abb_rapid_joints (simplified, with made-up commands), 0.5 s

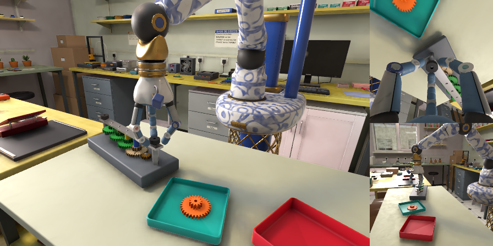R joints -14 44 -28 82 22 60 54, 598 -32 109, 0 -1 -100, 32 -95 0, 33, tips 0 -24 146, 22 12 146, -21 12 146. Torso joints 567. Camera 945 296 327, -77 -53 -36, -57 82 1
MoveAbsJ [-14.5,44.2,-27.9,81.9,21.8,59.5,53.6], v10, fine, tool0;
g_MoveTo 32.8;
Set_thumb [0.0,-24.1,146.2];
Set_index [21.5,12.3,146.5];
Set_middle [-21.0,12.2,146.4];
Set_torso [566.7];

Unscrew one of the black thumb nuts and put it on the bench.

MoveAbsJ [-22.5,48.3,-41.9,81.8,33.4,63.1,107.2], v150, fine, tool0;
g_MoveTo 33.6;
Set_thumb [0.0,-24.7,146.0];
Set_index [21.6,12.4,146.4];
Set_middle [-21.1,12.4,146.1];
